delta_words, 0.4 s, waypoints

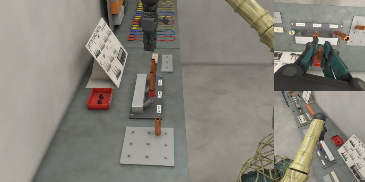R 36 572 1175, -1 100 -1, -34 -1 -94, 17. Base. Camera 879, -3 58 82, 100 5 0

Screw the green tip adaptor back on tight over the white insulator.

R right 21 down 32 away 103 tipaway 1 ccw 22 close 17 B500500500
